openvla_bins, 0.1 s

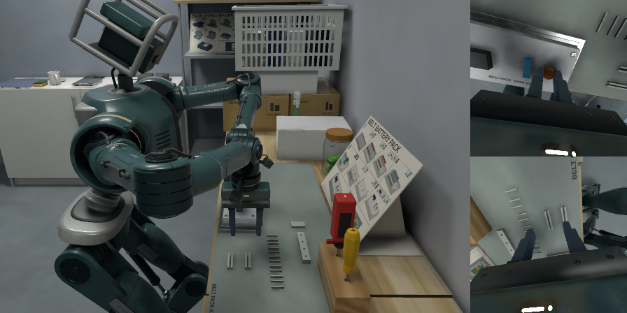R 26 179 934, 1 93 37, -100 0 3, 50. L 13 146 1150, 1 92 38, -4 38 -92, 19. Base. Camera 643, -1 -92 -38

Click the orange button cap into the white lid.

128 128 128 128 128 128 117 128 129 129 128 128 128 0 128 128 128
